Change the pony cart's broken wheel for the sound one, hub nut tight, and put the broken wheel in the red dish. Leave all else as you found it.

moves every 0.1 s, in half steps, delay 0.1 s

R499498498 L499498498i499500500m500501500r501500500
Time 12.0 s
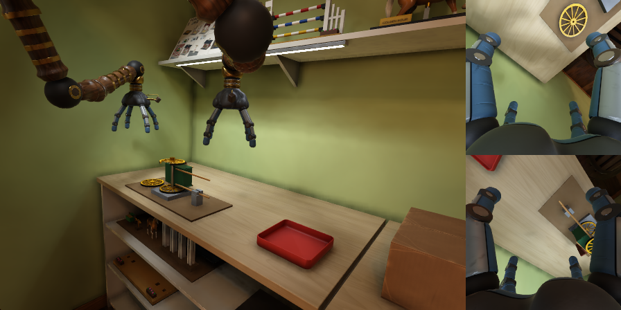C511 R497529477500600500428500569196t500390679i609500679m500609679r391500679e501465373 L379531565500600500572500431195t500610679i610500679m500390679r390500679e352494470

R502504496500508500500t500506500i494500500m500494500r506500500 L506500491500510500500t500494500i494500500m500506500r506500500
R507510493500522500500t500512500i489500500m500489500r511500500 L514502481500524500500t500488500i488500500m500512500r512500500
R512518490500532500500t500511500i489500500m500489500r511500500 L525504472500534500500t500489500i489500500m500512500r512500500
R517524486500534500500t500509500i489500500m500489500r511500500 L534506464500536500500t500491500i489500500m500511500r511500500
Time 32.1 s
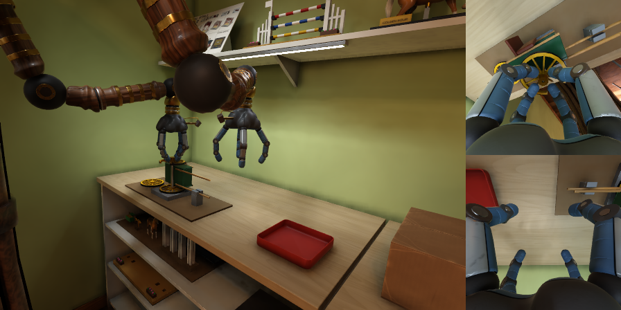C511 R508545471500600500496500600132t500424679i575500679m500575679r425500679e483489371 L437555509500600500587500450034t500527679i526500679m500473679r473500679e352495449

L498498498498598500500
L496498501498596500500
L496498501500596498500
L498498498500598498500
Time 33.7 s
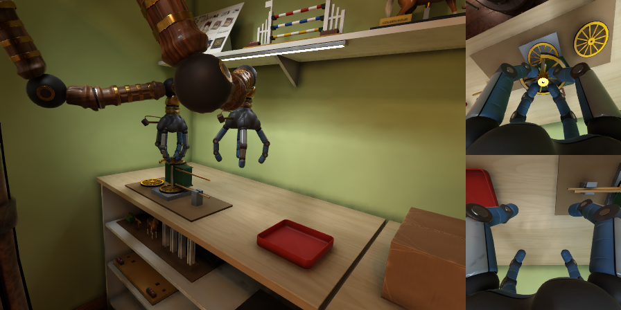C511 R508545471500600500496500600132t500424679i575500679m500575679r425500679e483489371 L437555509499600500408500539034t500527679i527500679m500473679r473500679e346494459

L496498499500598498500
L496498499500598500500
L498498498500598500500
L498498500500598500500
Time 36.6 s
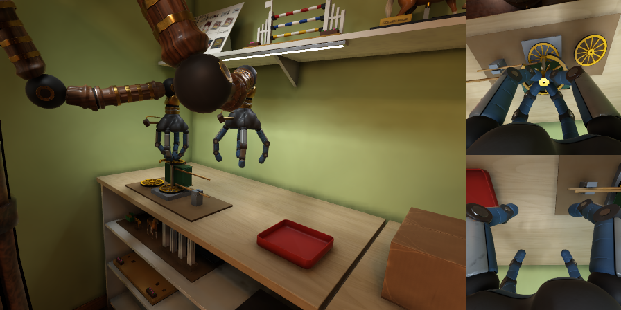C511 R508545471500600500496500600132t500424679i575500679m500575679r425500679e483489371 L437555509500600500400500499016t500518678i517500677m500482677r481500678e347495457

L498498498502402500500
L496496499500402500500
L496496499500402500500
L498498498500402500500
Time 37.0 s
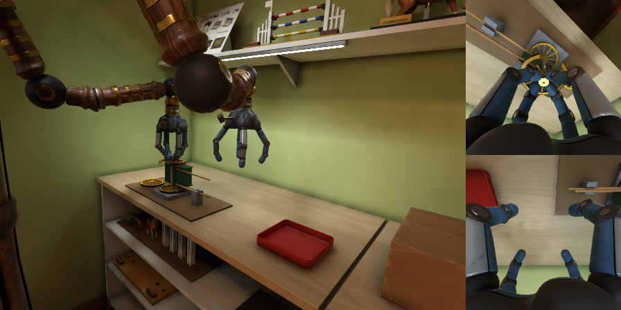C511 R508545471500600500496500600132t500424679i575500679m500575679r425500679e483489371 L437555509500600500429500430016t500518678i517500677m500482677r481500678e348495454

L498498498500402500500
L498498498502402500500
L498498498502402500500
L496498499500402500500
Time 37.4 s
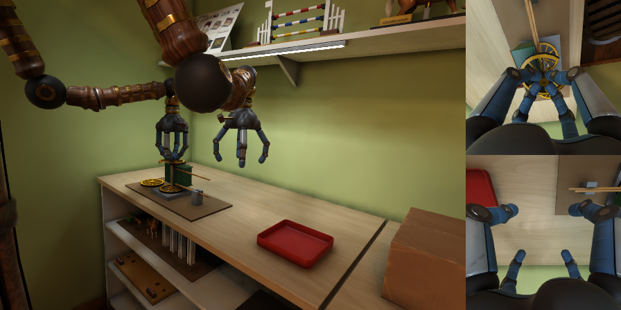C511 R508545471500600500496500600132t500424679i575500679m500575679r425500679e483489371 L437555509500600500496500400016t500518678i517500677m500482677r481500678e350495452

L496498499500402500500
L498498498500402500500
L498498498500402500500
L498498498500402500500i489502494r514500492
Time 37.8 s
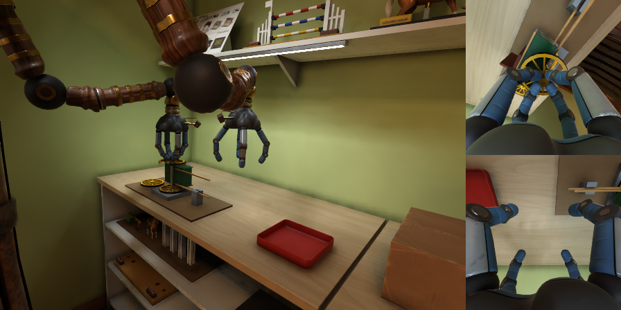C511 R508545471500600500496500600132t500424679i575500679m500575679r425500679e483489371 L437555509500600500566500425016t500518678i517500677m500482677r481500678e351495450

L498498498502402500500
L498498498502402500500
L497498497500402500500
L496498499500408500500t500493496i491500495m499509495r511501494
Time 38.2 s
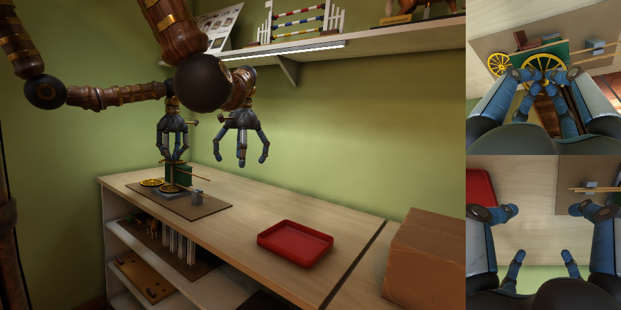C511 R508545471500600500496500600132t500424679i575500679m500575679r425500679e483489371 L437555509500600500600500491016t500518678i517500677m501482677r481499677e353496448

L496498499500432500500t500497499i497500499m500503499r504500499
L498498498500460500500t500501500i501500500m500499500r499500500
Lt500501500i501500500m500499500r499500500
L498498498500496500500t500502499i502500499m500498499r498500499
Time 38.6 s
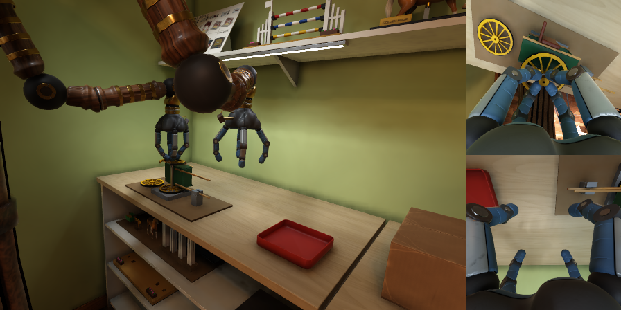C511 R508545471500600500496500600132t500424679i575500679m500575679r425500679e483489371 L437555509500600500591500542018t500519679i518500678m501481678r480499678e354496446

Lt500502499i502500499m500498499r498500499
Lt500505500i505500500m499494500r495500500
Lt500505500i506500501m499494501
L498498498500508500500t500504501m499495502r496500502
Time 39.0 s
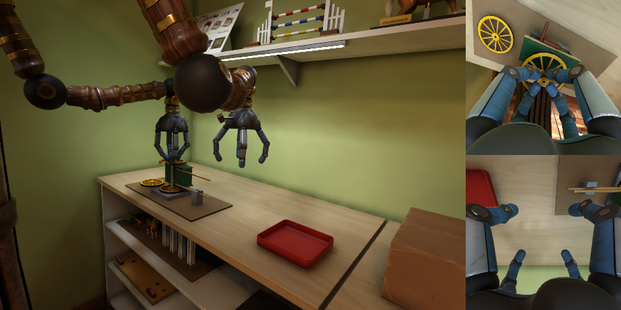C511 R508545471500600500496500600132t500424679i575500679m500575679r425500679e483489371 L437555509500600500590500544024t500523678i521500677m501479677r478499677e354496446

L498498498500542500500i503500501m500497501r497501501
L498498498500578500500t500501501i502500501m500498501
L496498499500594500500
L496498499500598500500
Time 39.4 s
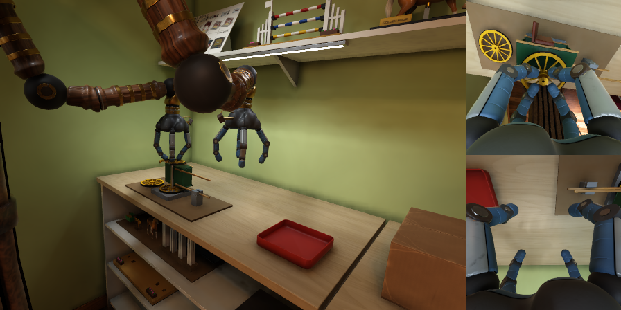C511 R508545471500600500496500600132t500424679i575500679m500575679r425500679e483489371 L437554509500600500599500514033t500527679i526500678m500474678r473500679e353495447

L498500500500598500500
L498500500500598498500
L498498498500598498500
L498498498500598500500
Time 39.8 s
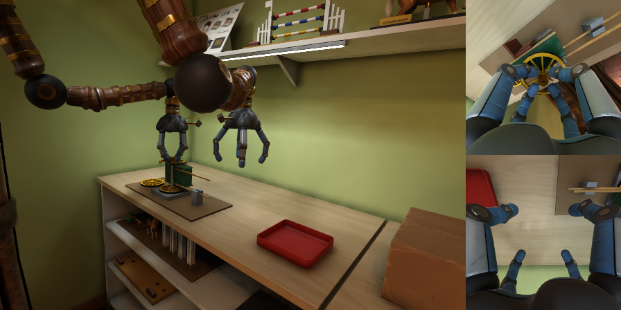C511 R508545471500600500496500600132t500424679i575500679m500575679r425500679e483489371 L437555509500600500582500442034t500527679i527500679m500473679r473500679e352496449

L498498498500598500500
L496498499500596500500
L496498499498596500500
L498498498498598500500
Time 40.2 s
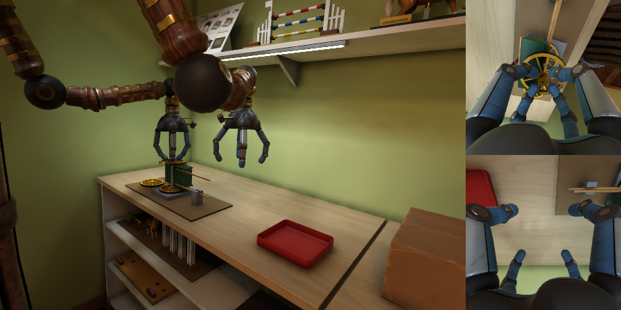C511 R508545471500600500496500600132t500424679i575500679m500575679r425500679e483489371 L437554509500600500520500402034t500527679i527500679m500473679r473500679e350496451

L498498500500598500500
L498498498500596498500
L498498498500596498500
L498498498500598500500
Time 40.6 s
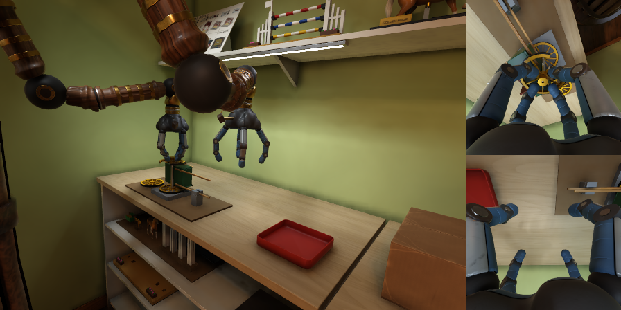C511 R508545471500600500496500600132t500424679i575500679m500575679r425500679e483489371 L437554509500600500448500415034t500527679i527500679m500473679r473500679e349495453

L498498498500598500500e495494524
L498498498500598500500
L496500501500596500500
L498500498500596500500
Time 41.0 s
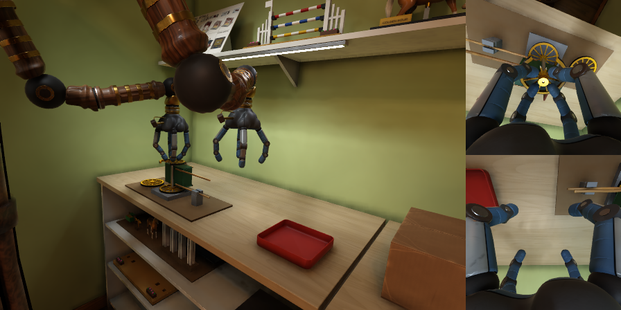C511 R508545471500600500496500600132t500424679i575500679m500575679r425500679e483489371 L437554509500600500403500474034t500527679i527500679m500473679r473500679e347495456

L498498498500598500500
L498498498500598500500
L496498499500596500500
L496498499500596500500
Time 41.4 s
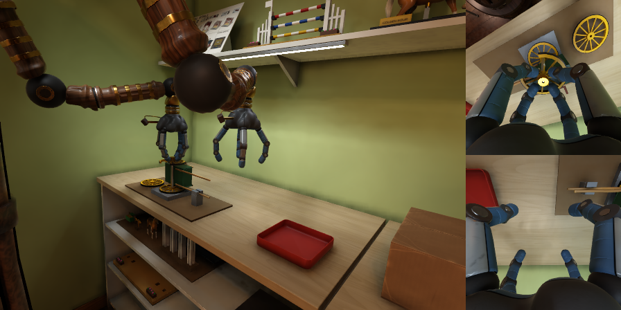C511 R508545471500600500496500600132t500424679i575500679m500575679r425500679e483489371 L437555509500600500412500547034t500527679i527500679m500473679r473500679e346494459

L498498498500598500500
L498498498500598500500
L498498498498598500500
L498498498498598500500
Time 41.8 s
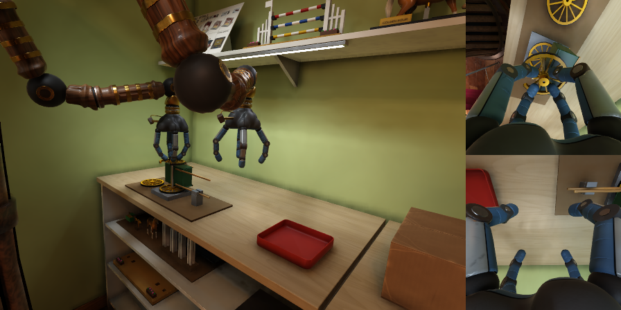C511 R508545471500600500496500600132t500424679i575500679m500575679r425500679e483489371 L437555509500600500468500595034t500527679i527500679m500473679r473500679e344494462

L498498498500586498500t500494500i495500500m500504500r505500500
L498498500500560498500t500489500i490500500m500510500r510500500
L498498498500544500500t500497499i497500499m500503499r503500499
L498498498500538500500t500494497i491500496m500510496r509500496
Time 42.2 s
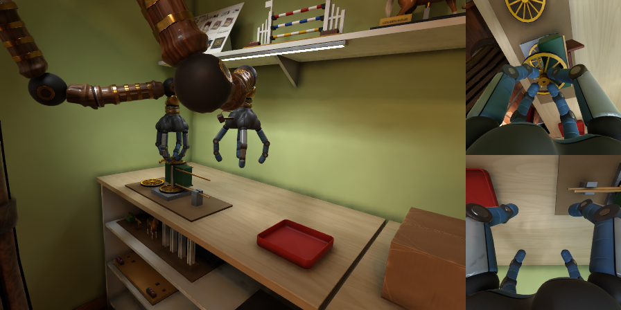C511 R508545471500600500496500600132t500424679i575500679m500575679r425500679e483489371 L437555509500600500530500596026t500522679i523500679m500476679r476500679e342493465

L498498498500530498500t500491495i487500493m500513493r513500493
Lt500488494i485500492m500515492r515500492
L495498497500502500500t500490495m500513494r514500493
Li487500493
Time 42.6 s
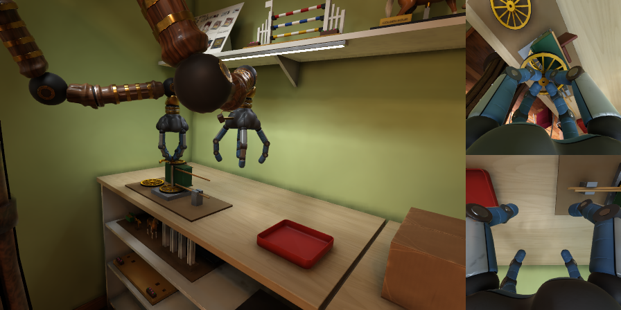C511 R508545471500600500496500600132t500424679i575500679m500575679r425500679e483489371 L437555509500600500549500587017t500519678i518500677m500482677r482500677e342492467

L498498498500500500500
hold
L498498498500482500500
L498498498500442500500
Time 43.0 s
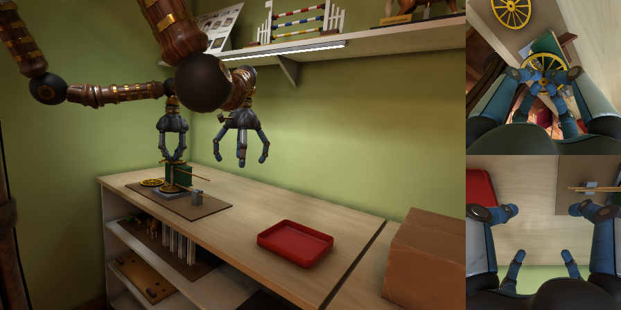C511 R508545471500600500496500600132t500424679i575500679m500575679r425500679e483489371 L437555509500600500548500588016t500519678i518501677m501483677r482500677e342492467

L498498498500412500500
L496498499502402500500
L496498499502402500500
L498498498500402500500
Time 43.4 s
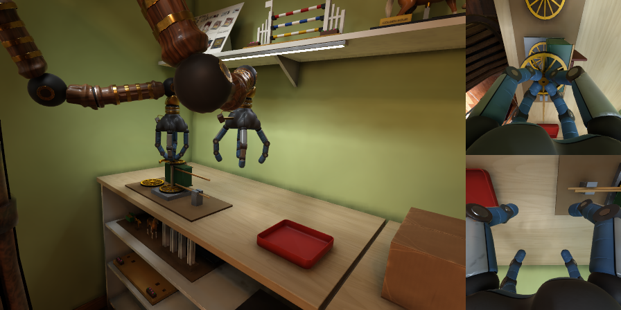C511 R508545471500600500496500600132t500424679i575500679m500575679r425500679e483489371 L437555509500600500484500599016t500519678i518501677m501483677r482500677e343493463

L498498498500402500500i487499493m498512493r512502493
L498498498500402500500
L498498498500402500500
L496498499500402502500
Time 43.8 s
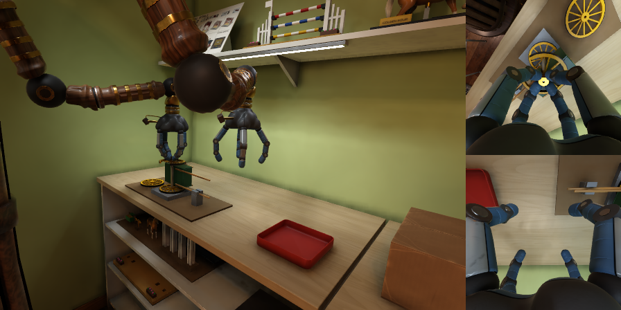C511 R508545471500600500496500600132t500424679i575500679m500575679r425500679e483489371 L437554509500600500421500561016t500519678i518501677m500483677r482500677e345494460

L496498499500402500500
L498498498500400500500
L498498498500400500500
L498498498500402500500
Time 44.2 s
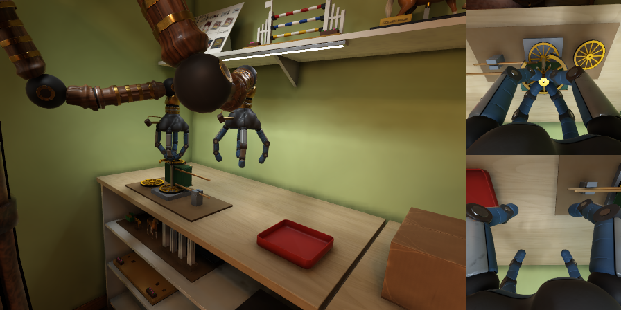C511 R508545471500600500496500600132t500424679i575500679m500575679r425500679e483489371 L437554509500600500401500489016t500519678i518501677m500483677r482500677e347495457

L497498497500402500500
L496498499500402500500
L496498499500402500500
L498498498500402500500
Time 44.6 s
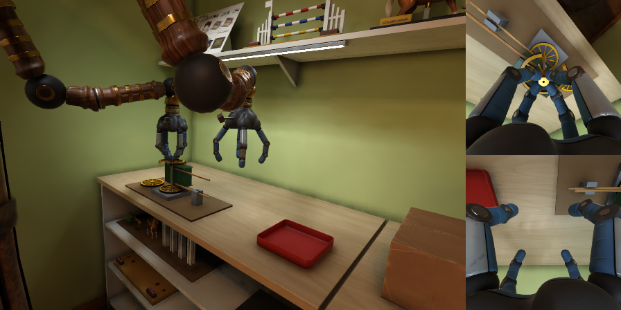C511 R508545471500600500496500600132t500424679i575500679m500575679r425500679e483489371 L437554509500600500435500424016t500519678i518500677m500483677r482500677e348495454

L498498498500402502500
L498498498500402502500
L498498498502402500500
L498498498502402500500
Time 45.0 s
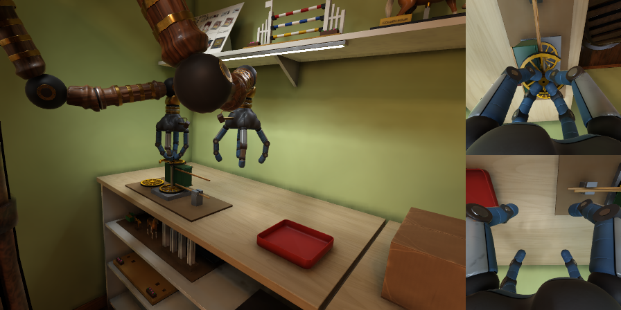C511 R508545471500600500496500600132t500424679i575500679m500575679r425500679e483489371 L437554509499600499506500400016t500519678i518500677m500483677r482500677e350495452

L498498498500402500500
L498498498500402500500
L498498498502402500500
L498498498502402500500
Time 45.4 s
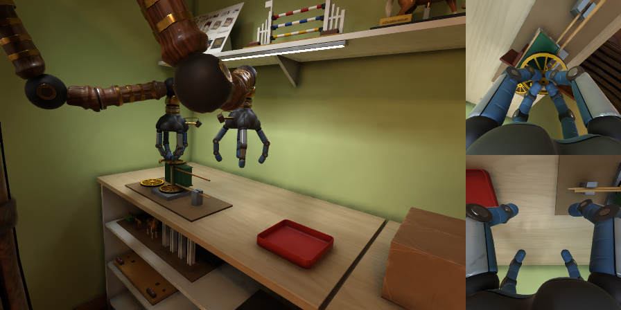C511 R508545471500600500496500600132t500424679i575500679m500575679r425500679e483489371 L437554509499600500573500431016t500519678i518500677m500483677r482500677e352495450

L496496499500402500500
L496494499500402500500
L498494498502402500500
L498496498502408500500
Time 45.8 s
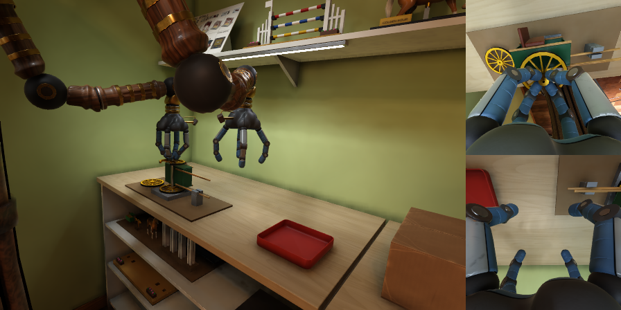C511 R508545471500600500496500600132t500424679i575500679m500575679r425500679e483489371 L437554509500600500600500500016t500519678i518500677m500483677r482500677e353495448

L498496498500432500500
L498496498500460500500
L498498498500484500500
L498498498500496500500
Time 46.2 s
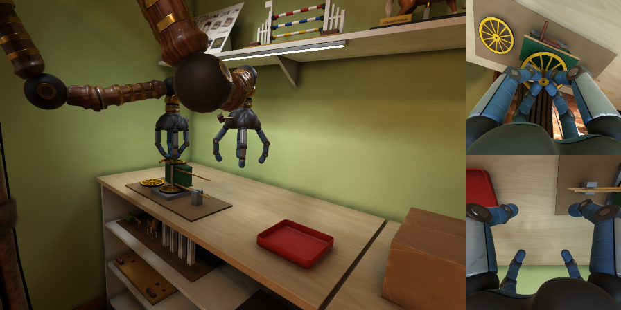C511 R508545471500600500496500600132t500424679i575500679m500575679r425500679e483489371 L437553509500600500590500543016t500519678i518500677m500483677r482500677e354495447

hold
hold
L498488498
R494498499 L493478497
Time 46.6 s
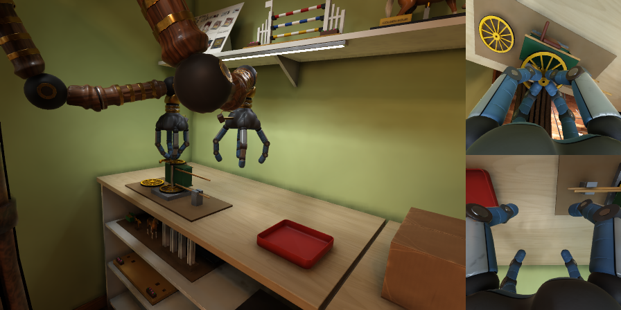C511 R508545471500600500496500600132t500424679i575500679m500575679r425500679e483489371 L437553509500600500590500544016t500519678i518500677m500483677r482500677e354495447

R479498509500496500500 L475474497
R459498519500494500500 L452476498
R441500528500492500500 L426486498
R428500535500492500500 L408496500i488501494m500513493
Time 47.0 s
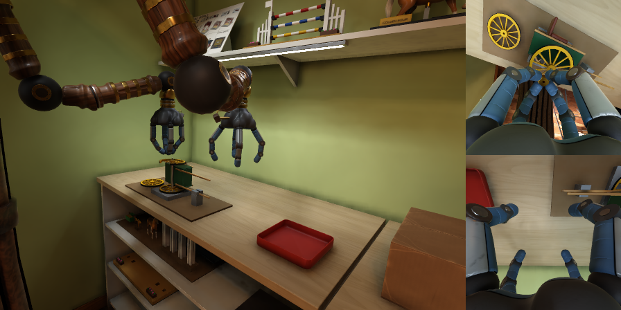C511 R502545474499600500493500600132t500424679i575500679m500575679r425500679e483490372 L430548509500600500590500544016t500519678i518500677m499483677r482501677e351497445

R417500541500492500500 L397502499
R410502545500492500500 L394502495
R410502547502492500500e490504545 L392504496
R410502547502492500500e492502547 L392506496
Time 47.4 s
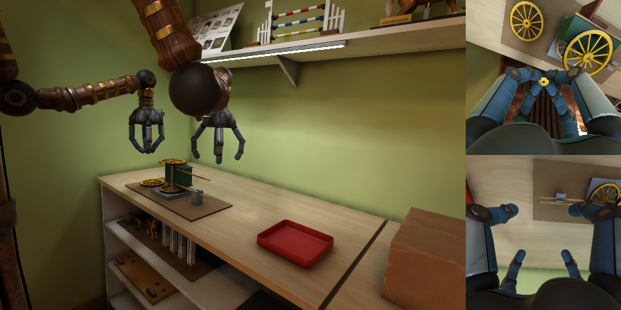C511 R484546484499600499487500599132t500424679i575500679m500575679r425500679e479492380 L408548508500600500590500544016t500519678i518500677m500483677r482501677e336501438

R410500545500492500500e489500552 L392506496
R410500545500492500500e488498554 L392504496
R408502547502492500500e488496554 L392504496
R410502547502492500500e488496556 L392506496
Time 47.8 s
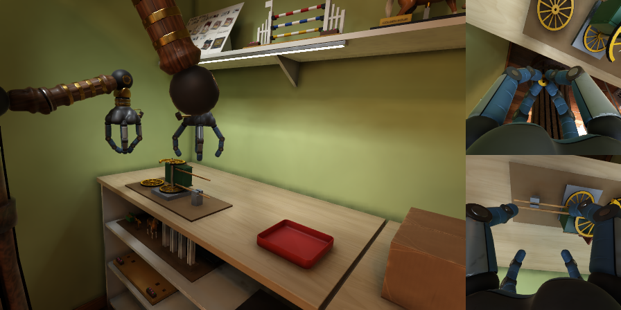C511 R464546495500600499481501598132t500424679i575500679m500575679r425500679e477492391 L384550507500600500590500544016t500519678i518500677m500483677r482501677e322503429

R412500545502492502500e488494558 L392506496
R417500541502492502500e490490558 L392504496
R430500536502492502500 L396504495m501512493r512500494
R443500529502492502500 L402504493
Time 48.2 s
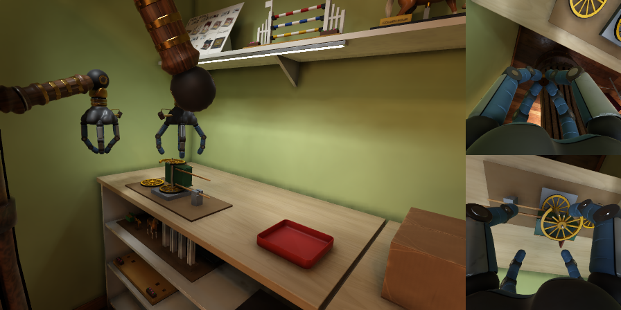C511 R445547505500600499475501597132t500424679i575500679m500575679r425500679e474490404 L360551507500600500590500544016t500519678i518500677m500483677r482501677e310503420

R459500519502492500500 L417504494
R472500512502494500500 L434502497
R487500505500496502500 L450500497
R496498499500498502500 L466500495
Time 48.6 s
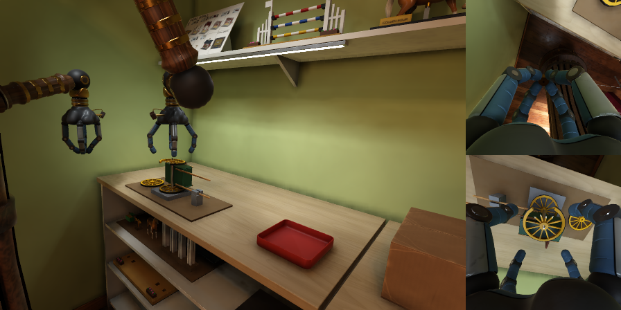C511 R437547509500600500470500595132t500424679i575500679m500575679r425500679e472489412 L343552506500600500590500544016t500519678i518501677m500483677r482501677e303502413

R502498498 L485500497
hold
L500498498
hold
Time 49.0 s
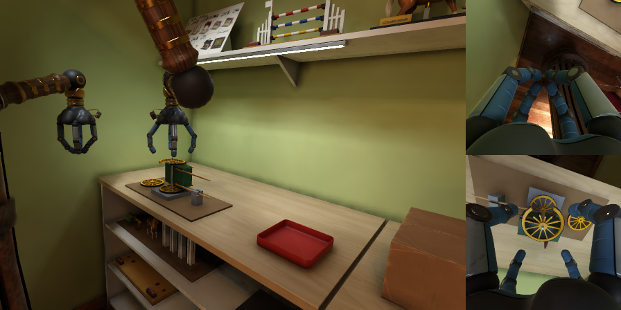C511 R437547509500600500470500595132t500424679i575500679m500575679r425500679e472488412 L340552506500600500590500544016t500519678i518501677m500483677r482501677e302502411

hold
hold
L502500498
L503500497
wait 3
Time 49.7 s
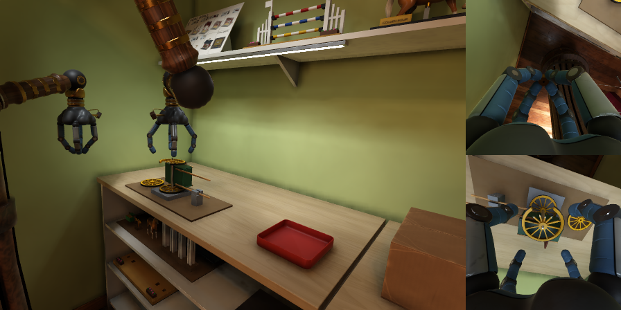C511 R437547509500600500470500595132t500424679i575500679m500575679r425500679e472488412 L340552506500600500590500544016t500519678i518501677m500483677r482501677e302502411

R499518496
R499538496
R501544496
R502540498t500503500i497500500m500497500r503500500
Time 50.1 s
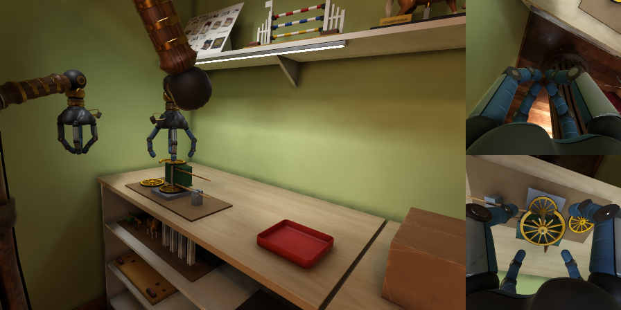C511 R437553509500600499470500595132t500424679i575500679m500575679r425500679e471489411 L340552506500600500590500544016t500519678i518501677m500483677r482501677e302502411

R502528498t500508500i491500500m500491500r509500500
R499516496t500512500i488500500m500488500r512500500
R499508496t500512500i488500500m500488500r512500500
Rt500503500i495500500m500495500r505500500
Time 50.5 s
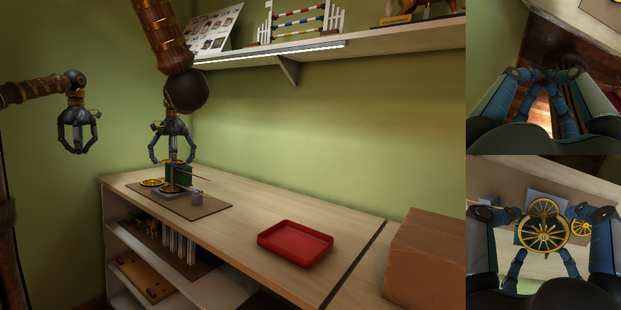C511 R437559509500600500470500595113t500434679i567500679m500567679r433500679e470490410 L340552506500600500590500544016t500519678i518501677m500483677r482501677e302502411

R500498498t500512498i481500497m500481497r519500497
Rt500523494i467500491m500467491r533500491
Rt500530491i458500486m500458486r543500486
Rt500528492i461500488m500461488r539500488
R500496498t500523494i466500490m500466490r533500490
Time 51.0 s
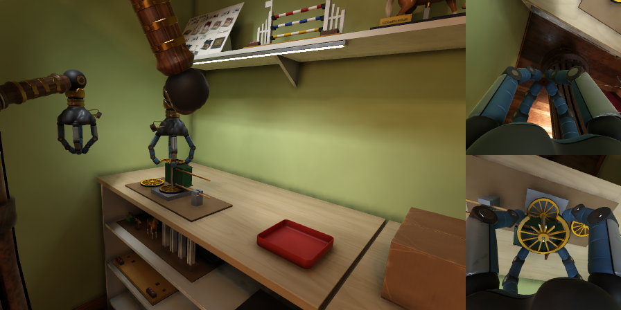C511 R437559509500600500470500595103t500439679i562500678m500562678r439500678e470490410 L340552506500600500590500544016t500519678i518501677m500483677r482501677e302502411

R500484498t500521495i469500492m499469492r530500492e510494506
R500472498t500519495i471501492m499471492r528500492e514492507
R502462498t500518496i472501493m499472493r527499493
R503458495i473501493m500473493
